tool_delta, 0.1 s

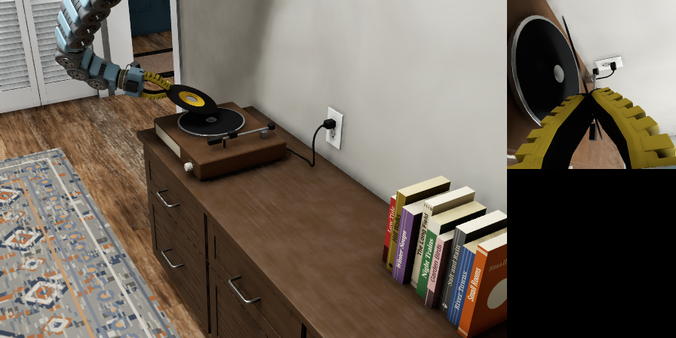R -262 744 1812, 97 22 -5, 22 -98 -1, 0. Base. Camera 927, 0 49 87, 100 -1 0

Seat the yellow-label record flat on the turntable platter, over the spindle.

R499499499501500500501 B500500500
